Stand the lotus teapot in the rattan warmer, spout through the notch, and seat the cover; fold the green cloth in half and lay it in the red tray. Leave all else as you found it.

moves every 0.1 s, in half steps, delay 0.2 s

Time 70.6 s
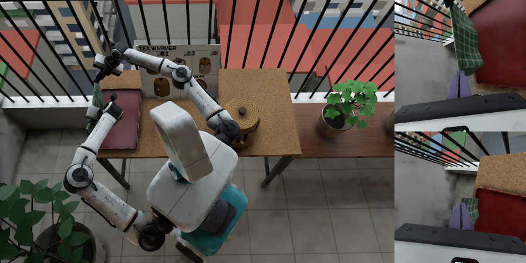C564 R366787457436577497577564502002e479742430 L369787400436574523576565502002e397723313

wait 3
R503504503 L500510498
R505512503 L501518496
R507526504 L503532495
R514538503 L508542494499500498500
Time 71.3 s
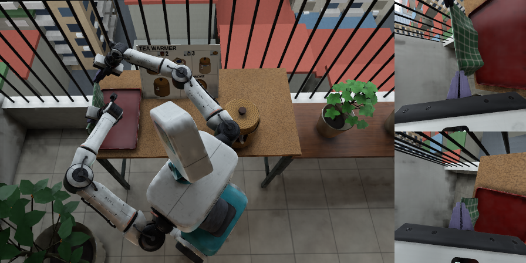C564 R367787457436577498577564502002e479742430 L369787400436574523576565502002e397724313

R524548504503502497500e526504520 L518552494499500494500
R534554504502502492500 L528558494500500492500
R544554504501502488500 L538558495500500490500
R552558506502500482500 L550560495499500487500
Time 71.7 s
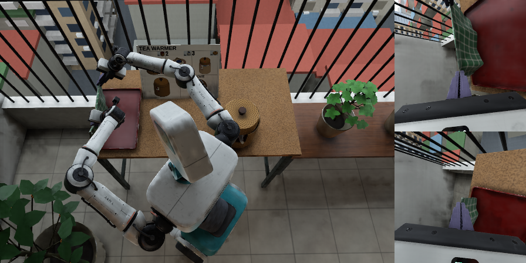C564 R369795457437577498577563503002e483744433 L371795400438575523577564502002e396727313

R558556507501500480500 L556558497497500485500
R560556506502502476500 L558558497498500483500
R562554506502502474500 L558556497500500482500e500520508
R560552508502500472500 L558554497501500480500
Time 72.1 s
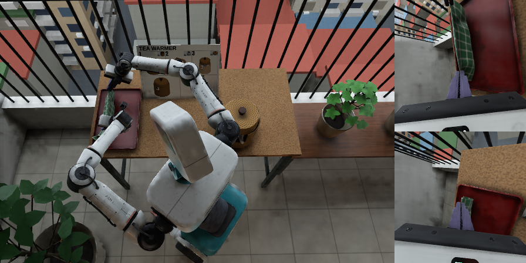C564 R378805457444583498583556503002e488745436 L380806400443579523581558502002e396732316

R558550507501500471500 L554550498499500479500
R554546506502502472500 L550548497499500479500
R546540507504502476500 L542540497500500482500
R536532506503502480500 L534534496499500485500
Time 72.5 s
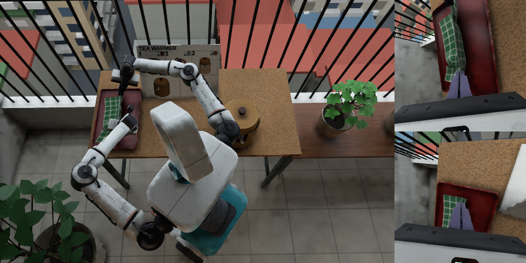C564 R392818458463593498593537503002e488746436 L393818400455586524589545502002e396736318

R525522506501502486500 L524526495498500489500
R518514504502500490500 L515518495500500492500
R511508505
hold
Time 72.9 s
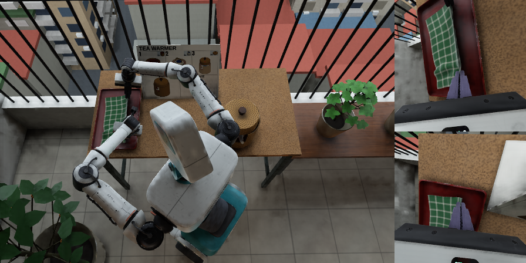C564 R398825458476597499597524503002e485748435 L400824400464590524593537502002e395741319

hold
hold
R503498505500502498523 L501502496499498498523
R503496507 L501500496
R503496505 L501500496
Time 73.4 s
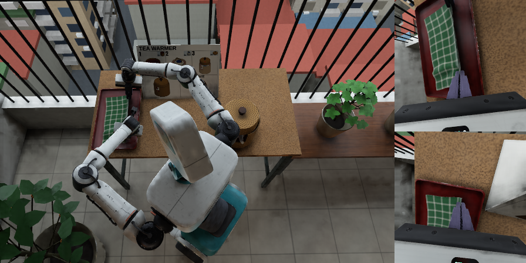C564 R400826458478598500598522503002e485748435 L401825400466591524594535502002e395741318

R504496501502500500526 L502498499500500500516
R502496500 L502496499
R502496500500500500505 L500496500
R500496498
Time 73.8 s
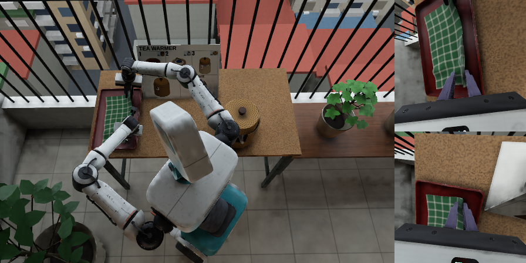C564 R400825459478598500598522502025e485747435 L401825400466591524594534503029e395741318

R500494498 L500496500500500500504
R502490500 L502490500
R504484501500500500506 L504484501500500500504
R506470499 L506470499
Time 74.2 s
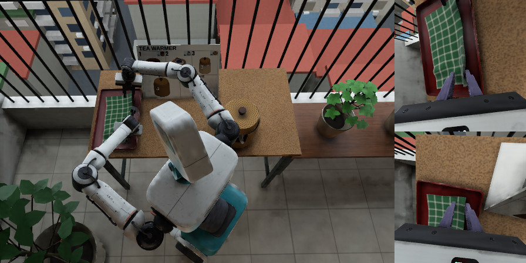C564 R400824458478598500598522502030e485747435 L401824400466591524594534503033e395740318

R508454500500500500505 L508456500500500500505
R513436499 L510436500
R515422499500500500505 L514420501500500500505
R516410500 L518410500
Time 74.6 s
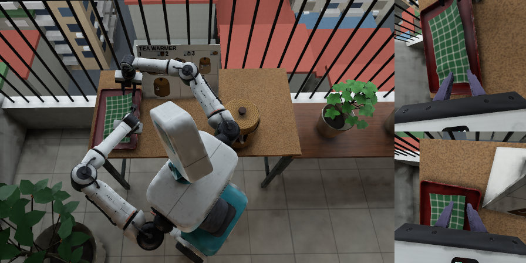C564 R401817459478598500598522502041e487743436 L403817400466591524594534503042e395737318

R519404498499500498503e516450493 L518406500498500500503
R519410498 L516412500
R515424499 L515424499
R510446500 L510446500
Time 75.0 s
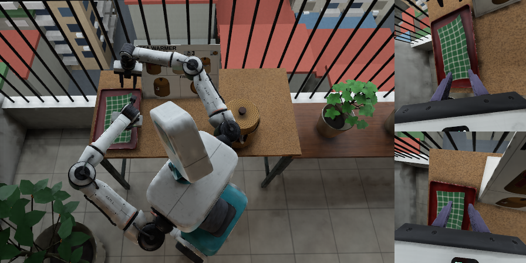C564 R405798458478598500598522502049e492734436 L406798400466591524594534503050e398727316

R506466501 L506466501500500500500
R504484501 L504484501
hold
R500502500
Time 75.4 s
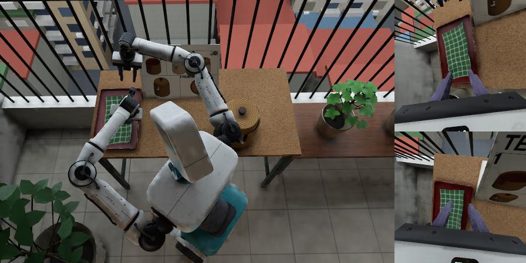C564 R408785458479598500598521502049e493728435 L409785400466591524594534503050e400721316

hold
hold
hold
hold
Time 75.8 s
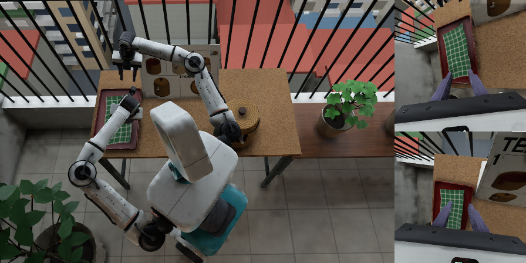C564 R408785458479598500598521502049e493728435 L409784400466591524594534503050e400721316

hold
hold
hold
hold
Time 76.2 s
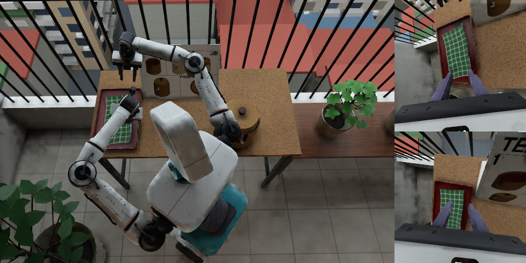C564 R408785458479598500598521502049e493728435 L409784400466591524594534503050e400721316

done
